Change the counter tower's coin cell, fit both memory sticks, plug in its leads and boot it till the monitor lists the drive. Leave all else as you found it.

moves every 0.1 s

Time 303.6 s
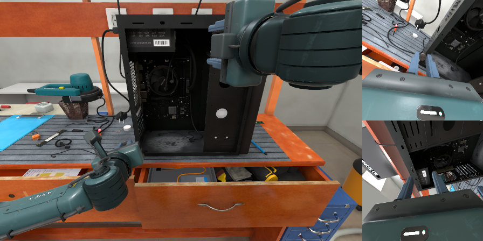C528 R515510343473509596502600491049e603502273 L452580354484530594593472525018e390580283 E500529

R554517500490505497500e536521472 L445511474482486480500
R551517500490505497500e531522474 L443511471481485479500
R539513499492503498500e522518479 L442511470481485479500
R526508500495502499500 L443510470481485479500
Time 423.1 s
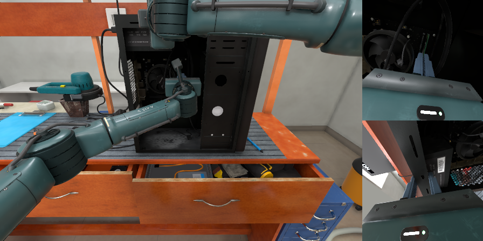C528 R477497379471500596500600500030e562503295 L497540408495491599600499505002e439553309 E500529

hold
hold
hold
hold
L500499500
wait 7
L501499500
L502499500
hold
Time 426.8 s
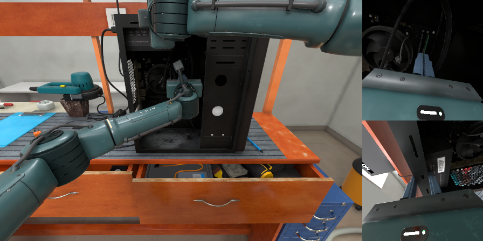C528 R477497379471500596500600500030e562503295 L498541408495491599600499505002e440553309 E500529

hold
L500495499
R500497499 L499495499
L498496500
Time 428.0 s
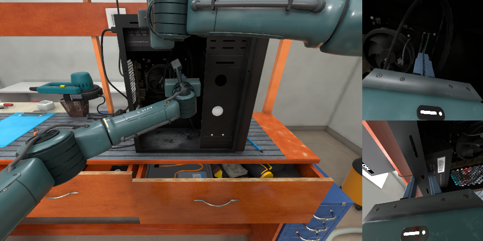C528 R477497379471500596500600500030e562503295 L497540408495491599600499504002e439553309 E500529

L499501501
L500502500
L501504500
L501505501
L501504501
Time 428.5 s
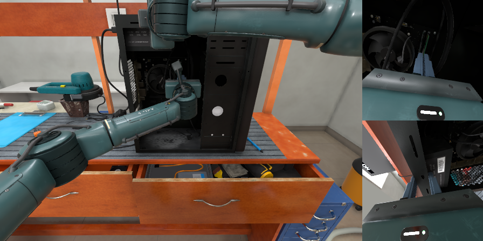C528 R477497379471500596500600500030e562503295 L497541408495491599600499505002e439554309 E500529

hold
L501504501
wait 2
L501503501
L501501501
L501500500
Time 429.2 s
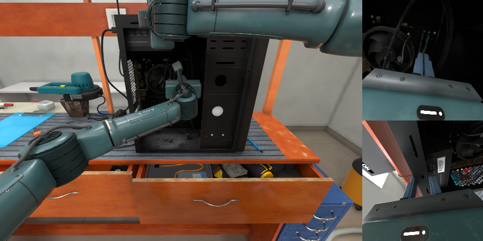C528 R477497379471500596500600500030e562503295 L497541408495490599600500505002e440554309 E500529

L502499500
hold
L503499500
hold
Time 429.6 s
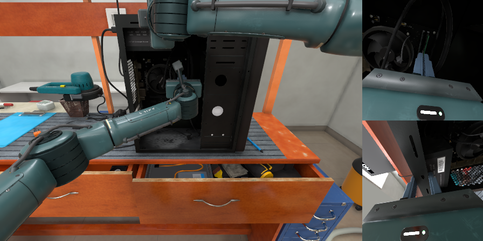C528 R477497379471500596500600500030e562503295 L498541408495491599600499505002e440554309 E500529

hold
L501499499
L502499500
hold
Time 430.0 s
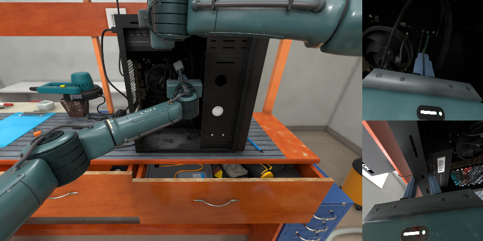C528 R477497379471500596500600500030e562503295 L498541408494491599600499505002e441554309 E500529

hold
hold
L502499499
hold
L501499500
hold
hold
L501499499
hold
hold
L501499500
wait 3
L500498500
hold
L500497501
hold
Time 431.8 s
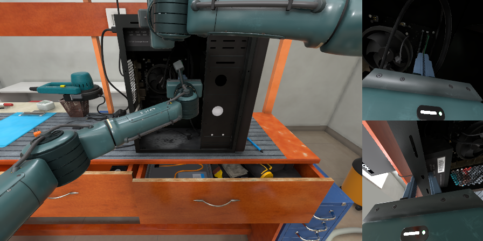C528 R477497379471500596500600500030e562503295 L498541409495491599600500505002e441553309 E500529

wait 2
L499498500
hold
L498498501
hold
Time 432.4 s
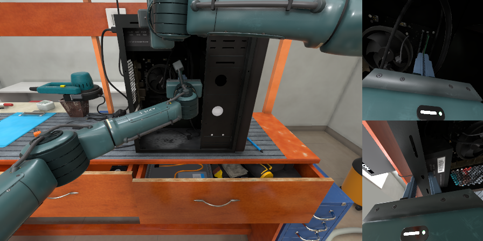C528 R477497379471500596500600500030e562503295 L498541408495491599600499505002e440554309 E500529

hold
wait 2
R500499498 L498498501502500501500
R500501498 L498498501504499501500
R500501498 L498498502
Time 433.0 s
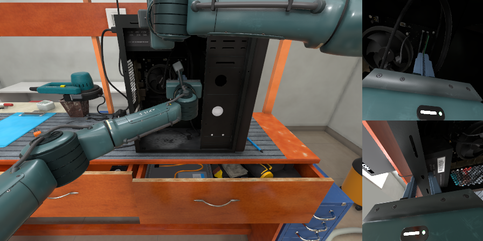C528 R477497379471500596500600500030e562503295 L498541408495489599600500505002e440554309 E500529

L498498503501500500500
R500502498 L498498504498500499500
L498498506496500499500
L498498507496500500500
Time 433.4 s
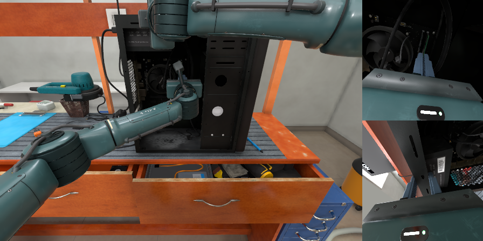C528 R477497379471500596500600500030e562503295 L498541409495491599600499505002e441553310 E500529

L498498506496500501500
L498498506496500500500
R499503497 L497498507496500499500
L497497509495499500500
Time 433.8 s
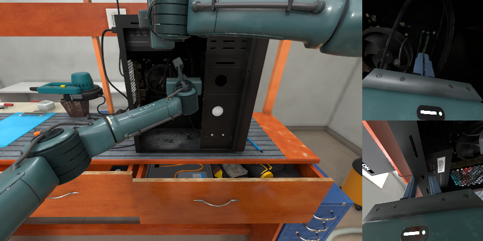C528 R477497379471500596500600500030e562503296 L498541410495496600600499504002e441552310 E500529

R499504496 L498497510495499501500
L497497510497499500500
L496498510498500498500
hold
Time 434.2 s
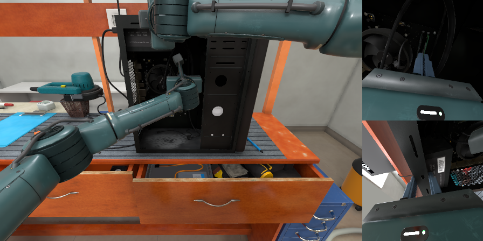C528 R478497379471500596500600500030e562503296 L498541411495501600600499505002e442551310 E500529

L497498509501499501500
hold
L497498509501499501500
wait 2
R500503497 L497498508
R500502497e500497498 L498498506
R500501498e500496497 L498498505
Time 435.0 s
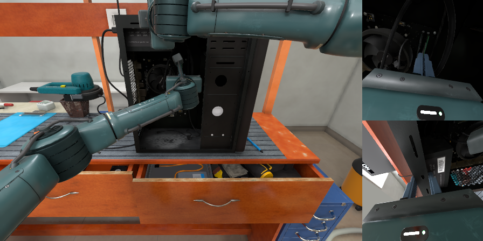C528 R477497379471500596500600500030e562503295 L498541411496501600600499504002e442551310 E500529

R500500499 L498498503
R500499499 L499498502
R500498500 L499498501
L499498500
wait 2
L499498500501499502500
L499498500501499503500
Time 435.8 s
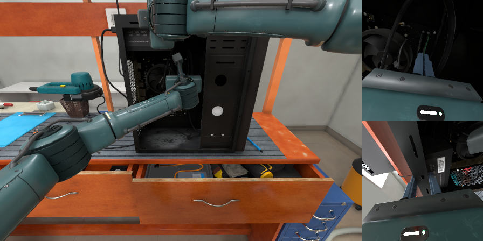C528 R477497379471500596500600500030e561502295 L498541410495502600600500505002e441551309 E500529

L499498500501499504500
L499498500501499505500
hold
hold
R500501498 L498498504501500501500
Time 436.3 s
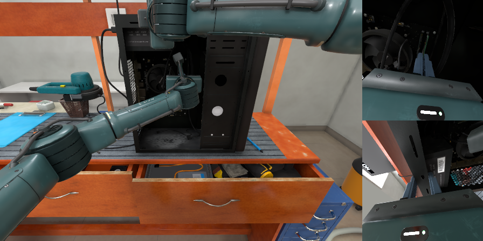C528 R477497379471500596500600500030e561502295 L498541410495502600600501505003e442551310 E500529

R500503497 L497498507501500500500
R499505496 L497498509
R499506495 L497498510501499502500
L496498510501499500500
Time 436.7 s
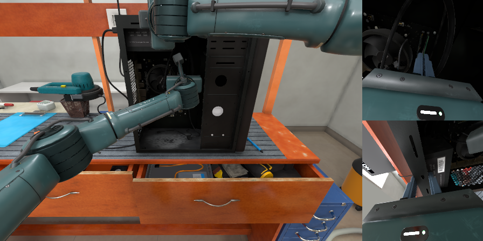C528 R478497379471500596500600500030e562503295 L498541411496502600600499504002e442551310 E500529

L496498510501499498500
hold
L496498510501499500500
L497498510501499501500
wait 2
R499507495 L497498511502499502500
R499508494 L497498512502499503500
L496498513502500500500
L495498513502500497500
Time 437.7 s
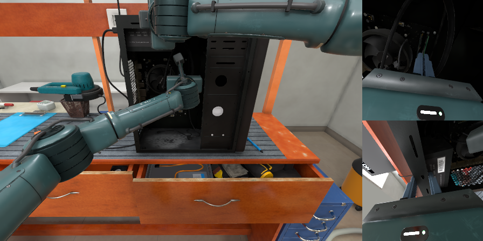C528 R478497379471500596500600500030e562503296 L498541411495502600600500505002e443551310 E500529

L496498512501499499500
L496498512501499501500
hold
hold
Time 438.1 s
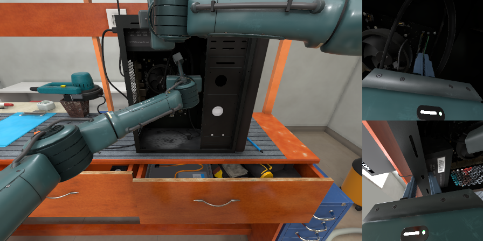C528 R478497379471500596500600500030e562503296 L498541411496502600600499504002e443551310 E500529

L496498512
R500509493 L496498512501499500500
R499510493 L496499513500499500500
hold
R499511492 L495499514
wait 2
R499505496 L497499508
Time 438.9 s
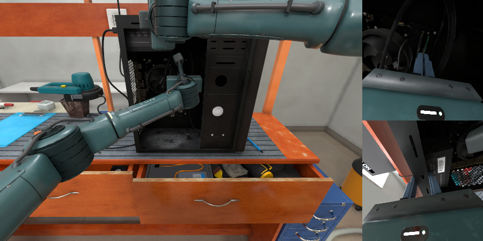C528 R478497379471499596500600501030e562503296 L498541411495502600600499505002e443551310 E500529

R500499499 L498498503501499500500
R500498500 L499498502
L500498501502500500510
L501498501
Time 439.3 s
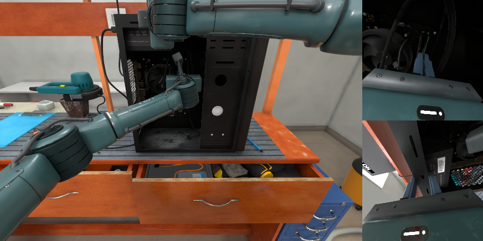C528 R477497379471499596500600501030e561503295 L498541411496502600600499504008e442551310 E500529

L502498501
hold
L500500500
L500500497
